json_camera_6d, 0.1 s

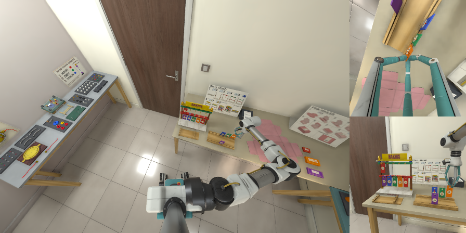R 613 183 1147, 2 49 87, 33 -83 46, 0, tips 0 -8 199, 5 3 199, -5 4 200. Base. Camera 1195, -1 -53 -85
{"arm": {"position": [0.613, 0.183, 1.147], "rotation": [-0.945, -0.272, 0.180, 0.325, -0.828, 0.457], "gripper": 0.000, "thumb": [0.000, -0.008, 0.199], "index": [0.005, 0.003, 0.199], "middle": [-0.005, 0.004, 0.200]}, "base": [0.000, 0.000, 0.000]}

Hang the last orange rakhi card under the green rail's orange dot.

{"arm": {"position": [0.569, 0.175, 1.120], "rotation": [-0.948, -0.265, 0.176, 0.317, -0.841, 0.438], "gripper": 0.000, "thumb": [0.000, 0.001, 0.196], "index": [-0.005, -0.004, 0.195], "middle": [0.004, -0.004, 0.196]}, "base": [0.000, 0.000, 0.000]}
